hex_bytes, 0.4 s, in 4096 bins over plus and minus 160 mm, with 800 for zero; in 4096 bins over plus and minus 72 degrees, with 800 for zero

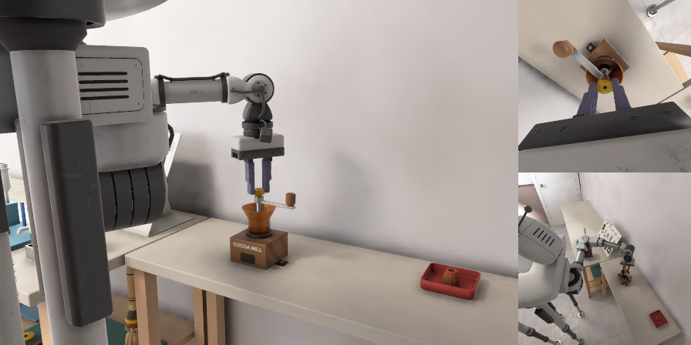R -4 253 994, 0 100 0, -90 1 -43, 27. Base. Camera 425, 0 21 98, 100 1 0

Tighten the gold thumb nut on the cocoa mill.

8007FF8077FB803D53FFF800800800
